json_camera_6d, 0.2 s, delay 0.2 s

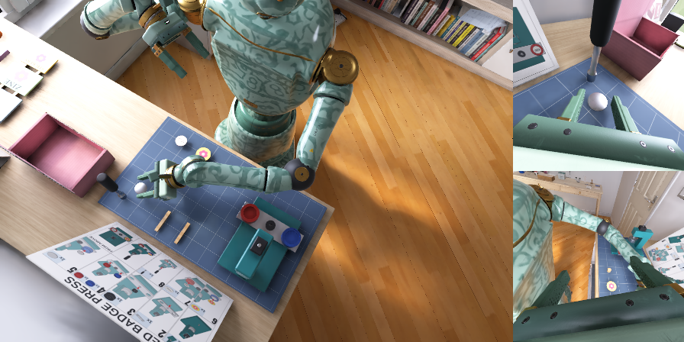R -164 -283 818, 66 68 31, -36 65 -67, 110. L -351 48 964, -88 23 43, -8 -94 33, 48. Base. Camera 1815, 8 -35 -93
{"right": {"position": [-0.164, -0.283, 0.818], "rotation": [0.658, -0.326, -0.678, -0.362, 0.653, -0.665], "gripper": 0.110}, "left": {"position": [-0.351, 0.048, 0.964], "rotation": [-0.476, -0.255, -0.842, -0.083, -0.940, 0.331], "gripper": 0.048}, "base": [0.000, 0.000, 0.000]}

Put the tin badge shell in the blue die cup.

{"right": {"position": [-0.164, -0.283, 0.818], "rotation": [0.659, -0.327, -0.678, -0.362, 0.652, -0.666], "gripper": 0.110}, "left": {"position": [-0.357, 0.051, 0.974], "rotation": [-0.474, -0.255, -0.843, -0.085, -0.939, 0.332], "gripper": 0.048}, "base": [0.000, 0.000, 0.000]}
